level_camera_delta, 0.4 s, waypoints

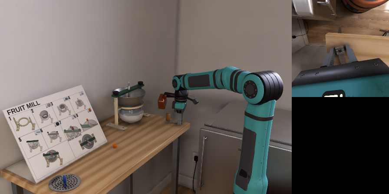R 195 675 1622, 0 100 0, -27 0 -96, 35. Camera 689, 0 31 95, 100 -1 0

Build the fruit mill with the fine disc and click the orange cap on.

R500489500501500500465
